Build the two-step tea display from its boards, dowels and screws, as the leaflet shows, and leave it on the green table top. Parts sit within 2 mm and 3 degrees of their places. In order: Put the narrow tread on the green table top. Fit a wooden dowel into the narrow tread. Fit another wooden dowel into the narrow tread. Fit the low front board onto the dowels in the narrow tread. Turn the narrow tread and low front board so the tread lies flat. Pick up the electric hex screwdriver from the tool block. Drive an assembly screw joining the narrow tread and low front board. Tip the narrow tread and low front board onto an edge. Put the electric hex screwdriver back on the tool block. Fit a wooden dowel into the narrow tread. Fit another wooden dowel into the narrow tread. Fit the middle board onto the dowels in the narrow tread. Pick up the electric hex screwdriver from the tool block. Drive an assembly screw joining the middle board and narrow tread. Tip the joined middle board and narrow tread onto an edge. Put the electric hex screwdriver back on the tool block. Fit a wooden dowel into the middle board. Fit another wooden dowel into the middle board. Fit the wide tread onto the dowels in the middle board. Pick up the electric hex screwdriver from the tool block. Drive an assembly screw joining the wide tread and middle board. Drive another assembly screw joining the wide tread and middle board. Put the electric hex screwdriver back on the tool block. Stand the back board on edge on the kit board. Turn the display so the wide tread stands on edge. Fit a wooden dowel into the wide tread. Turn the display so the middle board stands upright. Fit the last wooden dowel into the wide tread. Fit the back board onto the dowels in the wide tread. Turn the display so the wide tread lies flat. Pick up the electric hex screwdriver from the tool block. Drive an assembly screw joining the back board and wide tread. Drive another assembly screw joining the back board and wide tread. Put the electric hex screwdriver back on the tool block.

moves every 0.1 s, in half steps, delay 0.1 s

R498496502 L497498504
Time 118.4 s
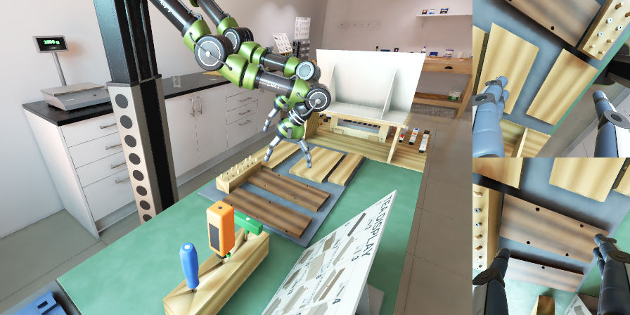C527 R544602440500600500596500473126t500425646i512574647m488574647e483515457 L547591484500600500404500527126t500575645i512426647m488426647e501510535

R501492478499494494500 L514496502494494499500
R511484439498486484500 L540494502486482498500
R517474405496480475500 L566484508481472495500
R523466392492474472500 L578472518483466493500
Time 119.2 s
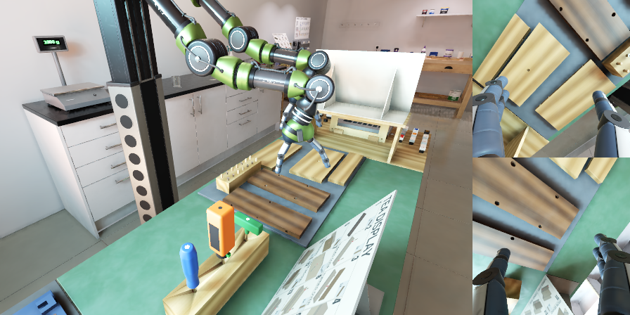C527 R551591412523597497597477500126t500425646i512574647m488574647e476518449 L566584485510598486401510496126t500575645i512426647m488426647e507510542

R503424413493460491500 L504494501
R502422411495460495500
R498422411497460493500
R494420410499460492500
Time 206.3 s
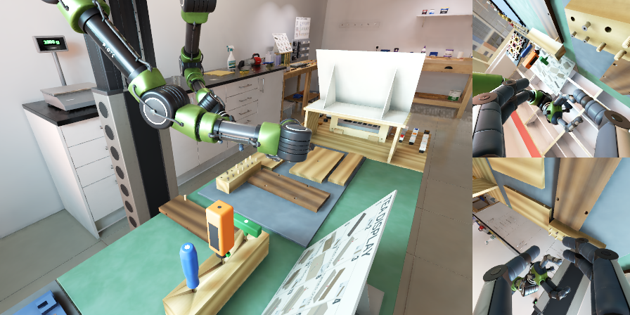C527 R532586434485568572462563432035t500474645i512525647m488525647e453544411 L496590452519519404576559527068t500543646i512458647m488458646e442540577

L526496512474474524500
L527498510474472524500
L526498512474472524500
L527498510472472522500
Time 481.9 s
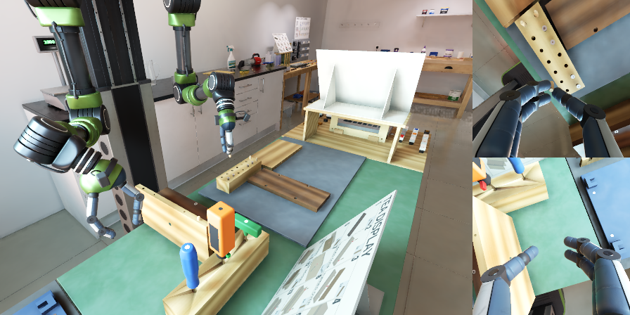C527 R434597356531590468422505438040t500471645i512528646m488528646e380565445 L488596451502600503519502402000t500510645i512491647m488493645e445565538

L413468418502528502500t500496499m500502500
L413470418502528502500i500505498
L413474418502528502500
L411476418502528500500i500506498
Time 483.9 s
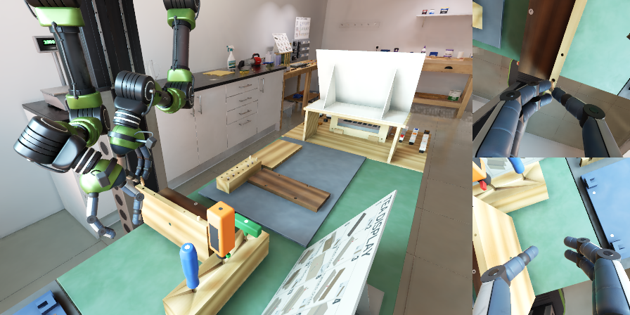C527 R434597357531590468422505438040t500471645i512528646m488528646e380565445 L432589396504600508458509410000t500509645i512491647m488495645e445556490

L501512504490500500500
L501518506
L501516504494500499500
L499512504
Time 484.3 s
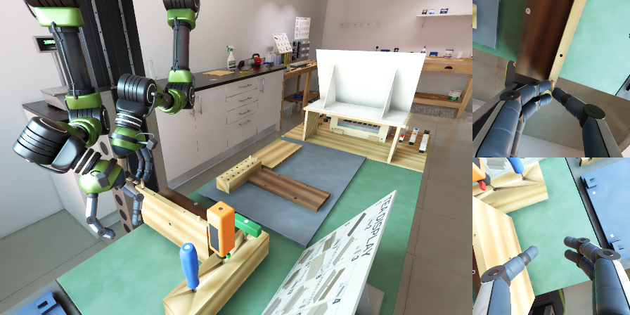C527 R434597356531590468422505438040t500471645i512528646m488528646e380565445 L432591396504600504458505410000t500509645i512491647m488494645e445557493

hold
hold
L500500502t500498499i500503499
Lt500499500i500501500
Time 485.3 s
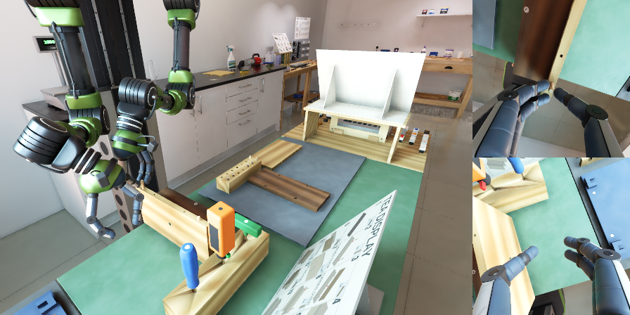C527 R434597356531590468422505438040t500471645i512528646m488528646e380565445 L432593396504600503458504410006t500513645i512488647m488491645e445558494

L499496504m500497501
L501486506495500503500
L503476507491502507500m500498501
L508478511480502511500
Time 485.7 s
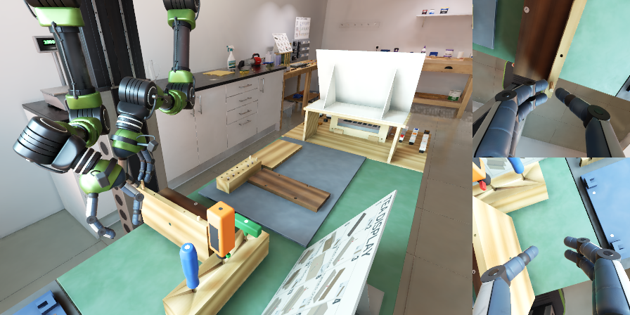C527 R434597356531590468422505438040t500471645i512528646m488528646e380565445 L432592396504600502458503410011t500515645i512486647m488487646e445558494

L510488516472500514500t500501500
L511496518467500517500
L511498518465500519500
L511498518465502519500
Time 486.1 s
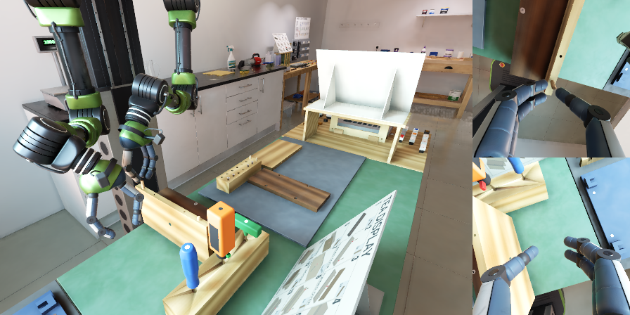C527 R434597356531590468422505438040t500471645i512528646m488528646e380565445 L433589398496599487457486411012t500516645i512486647m488486647e447561504

L512500516467500519500
L508500511476500512500
hold
hold
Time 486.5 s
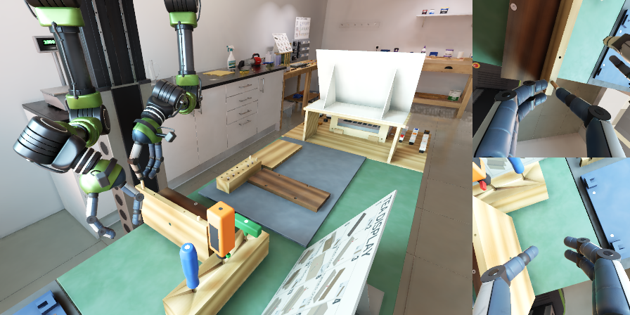C527 R434597356531590468422505438040t500471645i512528646m488528646e380565445 L435589400485593468460464416013t500516645i512486647m488486647e449564516

hold
L500504502
L500510502
L500518502
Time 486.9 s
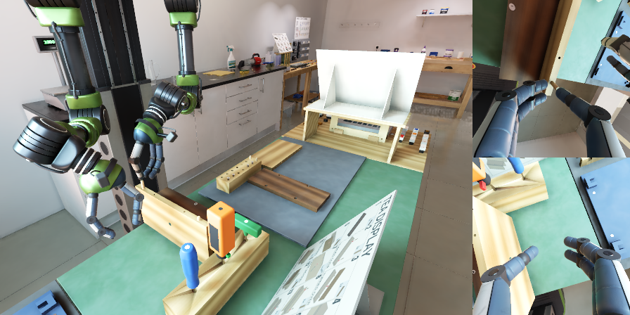C527 R434597356531590468422505438040t500471645i512528646m488528646e380565445 L435589400484593466460463416013t500516645i512486647m488486647e449564517

L499522504
L501524504
L501530506
L501534504t500499501
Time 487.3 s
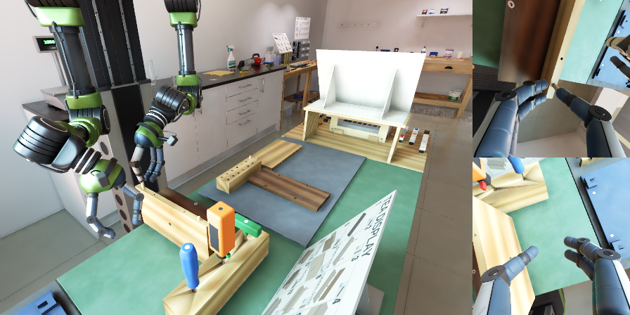C527 R434597357531590468422505438040t500471645i512528646m488528646e380565445 L435592399484593466460462417013t500516645i512486647m488486647e449564518

L501540506
L501544506
L501548506
L501554506
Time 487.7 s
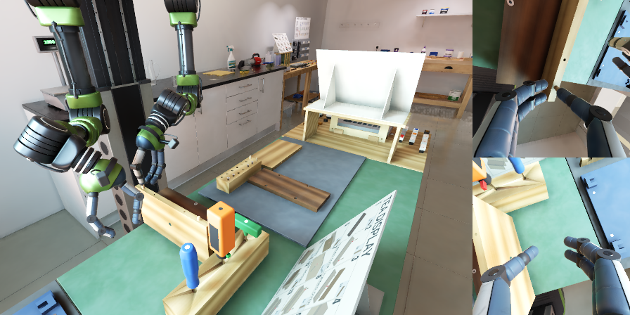C527 R434597357531590468422505438040t500471645i512528646m488528646e380565445 L435595400484592464460460417014t500517645i512486647m488486647e449564519

L501558506t500497502
hold
L499552506t500496502
Lt500495501
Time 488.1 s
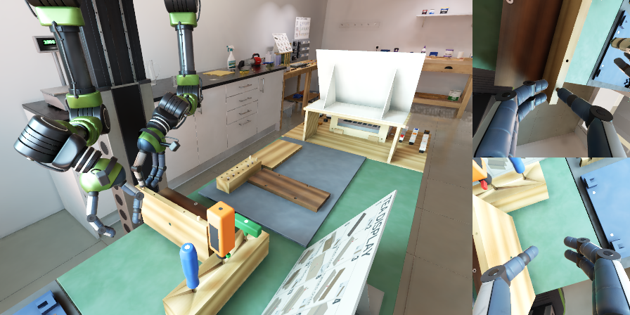C527 R434597357531590468422505438040t500471645i512528646m488528646e380565445 L435596400483591462461458418015t500518645i512486647m488486647e449564520

Lt500494501
L499548504t500493501
hold
Lt500493501
L499544506t500496501i500497500m500497500
L499522504
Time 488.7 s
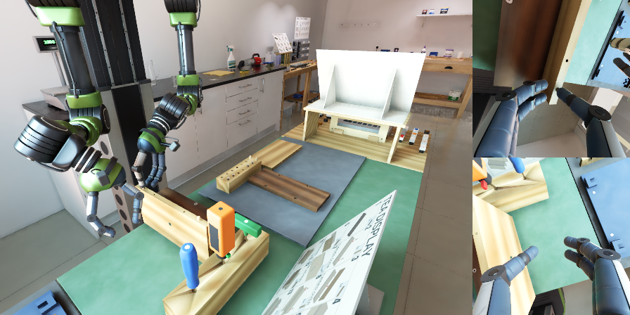C527 R434597357531590468422505438040t500471645i512528646m488528646e380565445 L435596400483591461461458418014t500517646i512486647m488486647e449564520

L500496502t500498501i500496500m500496500
L508470503t500507501i500489500m500489500
L521450507509502497500t500519500i500482500m500482500
L556460519507504495500t500529499i500476500m500476500
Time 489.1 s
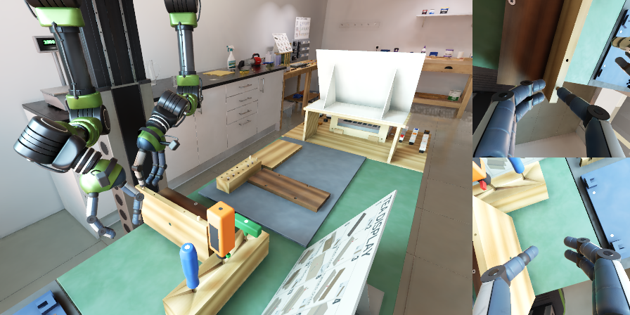C527 R434597356531590468422505438040t500471645i512528646m488528646e380565445 L436595400484592465460462417020t500518647i512481647m488480647e449565519

L588488534509506493500t500529498i500473500m500473500
L611516543511508494500t500527498i500472499m500472499
L617522544511508494500t500525499i500473499m500473499
L619526543511508494500
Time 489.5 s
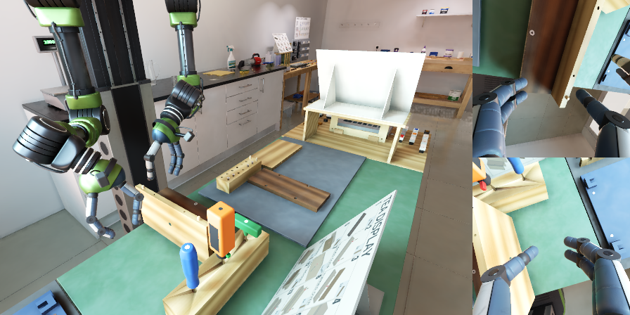C527 R434597356531590468422505438040t500471645i512528646m488528646e380565445 L449591404486594470456467416085t500552646i512450647m488450647e451564518

L617526540511508494500
L617526542511508494500
L617524542509508491500
L617524542509508491500
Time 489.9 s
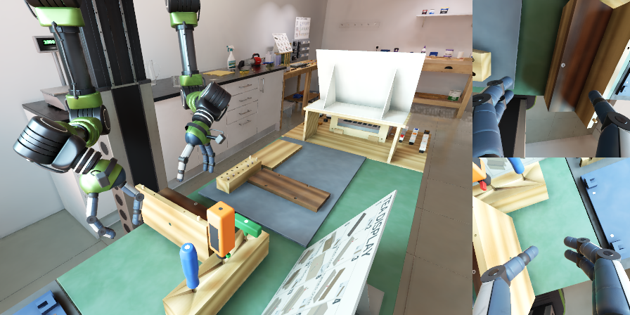C527 R434597356531590468422505438040t500471645i512528646m488528646e380565445 L473596413488597478450475417119t500569646i512433647m488432647e455564517

L617524542511508492500
L617526542511508494500
L617526542511508494500
L617526542511508492500
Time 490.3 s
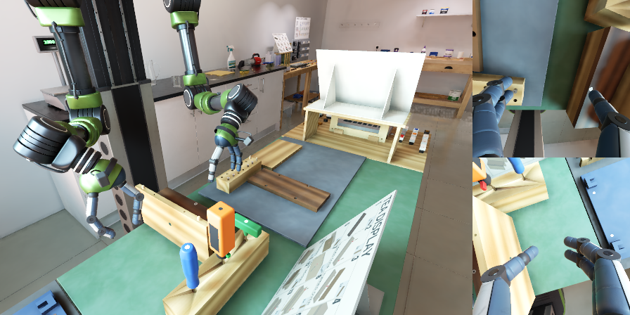C527 R434597357531590468422505438040t500471645i512528646m488528646e380565445 L492600419491598484446481418119t500569646i512433647m488432647e460563514

L617524542511508492500
L617524542511508492500
L619524543509508493500
L617524542509508491500
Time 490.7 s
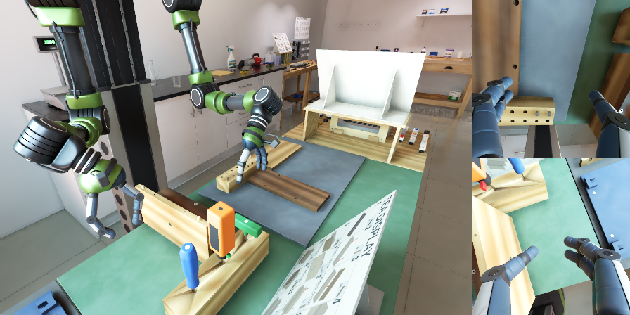C527 R434597356531590468422505438040t500471645i512528646m488528646e380565445 L514605427494599491441489420119t500569646i512433647m488432647e469560509

L617524542509508491500
L617524542511508492500
L609522539511506494500
L575514528507504495500
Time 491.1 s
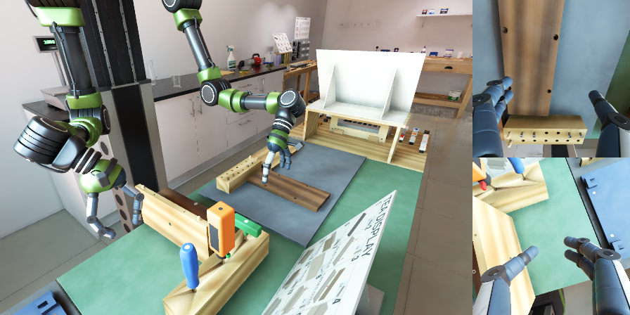C527 R434597357531590468422505438040t500471645i512528646m488528646e380565445 L536610434498600497436496423119t500569646i512433647m488432647e481555504

L534506515
hold
hold
hold
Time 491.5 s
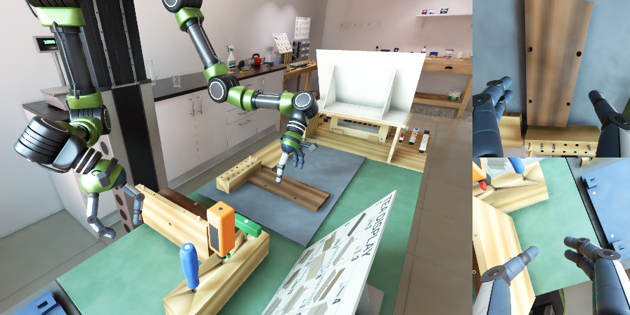C527 R435597357531590468422505438040t500471645i512528646m488528646e380565445 L545612438500600500435500424119t500569646i512433647m488432647e487552502

hold
hold
hold
hold
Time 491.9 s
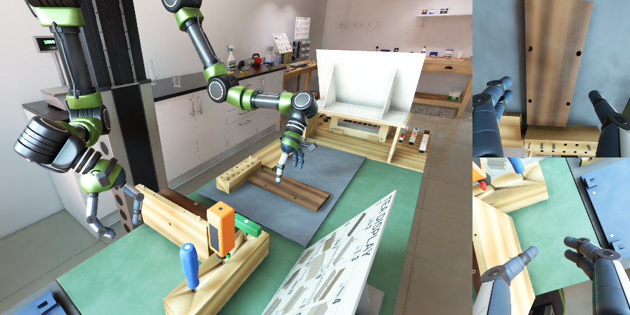C527 R434597357531590468422505438040t500471645i512528646m488528646e380565445 L545612438500600500435500424119t500569646i512433647m488432647e487552502

hold
hold
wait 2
L500526502
L498554502
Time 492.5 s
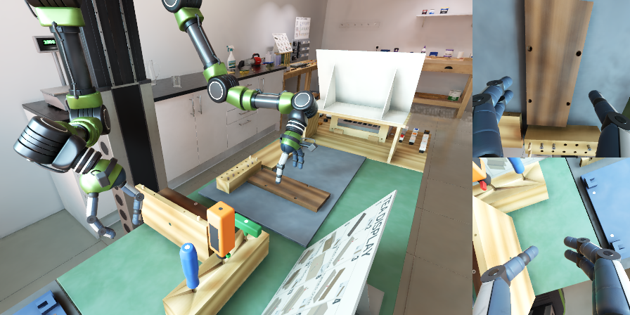C527 R434597357531590468422505438040t500471645i512528646m488528646e380565445 L545612438500600500435500424119t500569646i512433647m488432647e487552502

L498566502
L498560502
L498546502
L498534502
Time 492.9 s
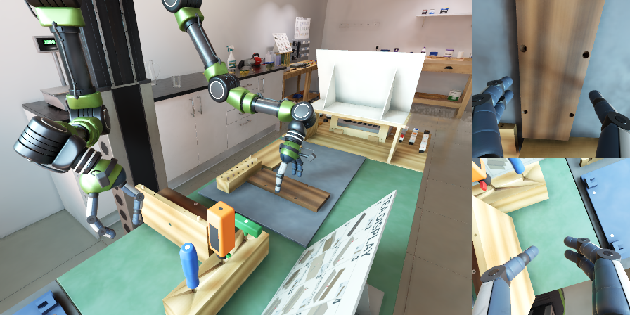C527 R434597357531590468422505438040t500471645i512528646m488528646e380565445 L545622438500600500435500424119t500569646i512433647m488432647e488551501

L498518502
hold
hold
Lt500496500i500504500m500504500
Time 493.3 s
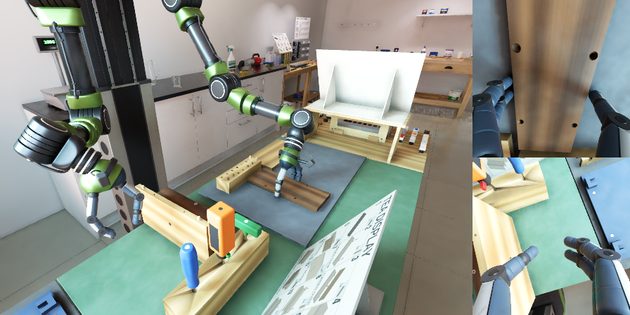C527 R434597357531590468422505438040t500471645i512528646m488528646e380565445 L545627438500600500435500424119t500569646i512433647m488432647e489551501

Lt500488500i500511500m500512500
Lt500495501i500504501m500504501
Lt500479502i500516502m500516502
Lt500460499i500531501m500531501
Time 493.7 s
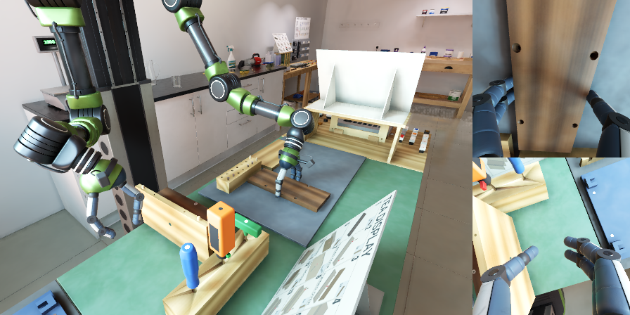C527 R434597357531590468422505438040t500471645i512528646m488528646e380565445 L545627438500600500435500424108t500563646i512438647m488438647e489551501

Lt500446493i500543498m500542498
L500500502t500448493m500542498
Lt500448491i500545497m500544497
Lm500545497
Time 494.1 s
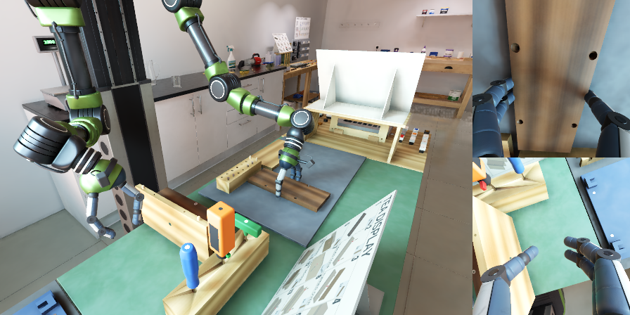C527 R434597356531590468422505438040t500471645i512528646m488528646e380565445 L545627438500600500435500424102t500559646i512439647m488439647e489551501

hold
hold
hold
hold
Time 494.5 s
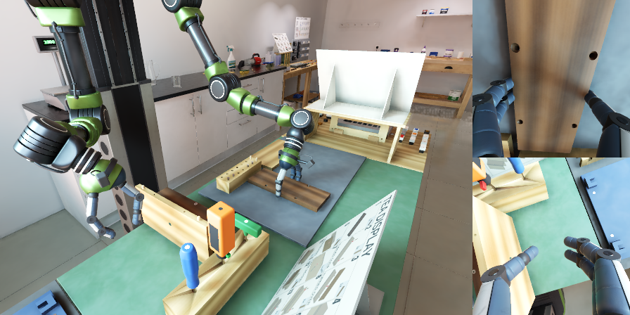C527 R434597356531590468422505438040t500471645i512528646m488528646e380565445 L545627438500600500435501424102t500559645i512439647m488439647e489551501

hold
hold
hold
hold
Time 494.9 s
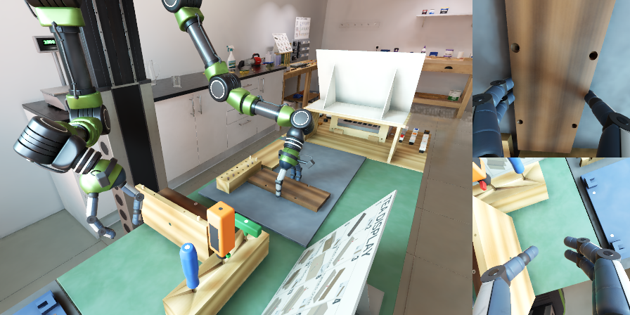C527 R434597356531590468422505438040t500471645i512528646m488528646e380565445 L545627438500600500435501424102t500559645i512439647m488439647e489551501

hold
hold
hold
hold
